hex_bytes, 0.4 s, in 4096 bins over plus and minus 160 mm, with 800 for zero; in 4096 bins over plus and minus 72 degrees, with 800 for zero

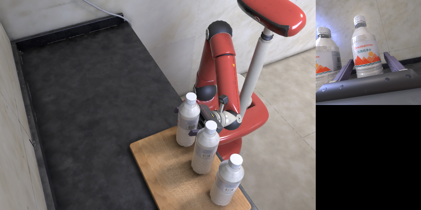R 85 720 529, -80 -48 -38, -43 0 90, 88. Camera 1635, 0 77 64, 100 0 0

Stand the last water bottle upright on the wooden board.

88F7FE730800800800184
